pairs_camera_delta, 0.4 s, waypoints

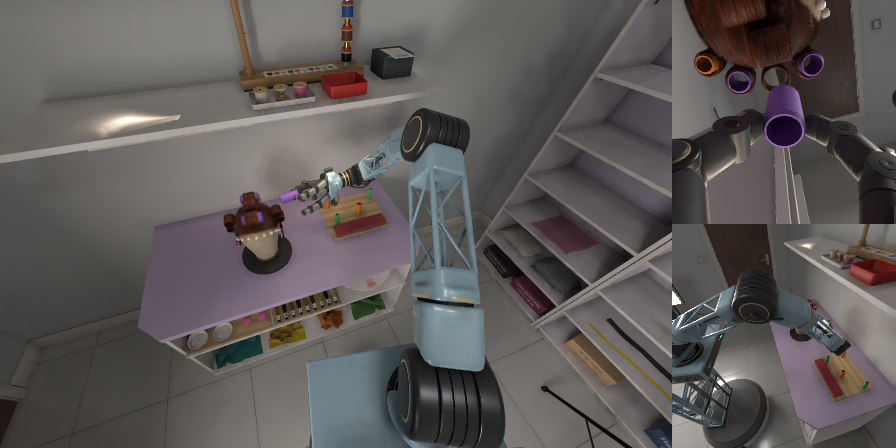R -144 -113 957, -92 33 -23, 37 47 -80, 29, tips 0 -27 176, 30 95 176, 0 25 178, -30 95 176. Base. Camera 938, 0 -67 -74

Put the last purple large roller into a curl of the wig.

position x=-62 y=+25 z=-14 rotation rx=-12.1 ry=+5.5 rz=+3.3 grip=-14 thumb thumb_x=+0 thumb_y=+12 thumb_z=-4 index index_x=+0 index_y=+0 index_z=+0 middle middle_x=+0 middle_y=-19 middle_z=-6 ring ring_x=+0 ring_y=+0 ring_z=+0 | base forward=+0 left=+0 turn_left=+0.0
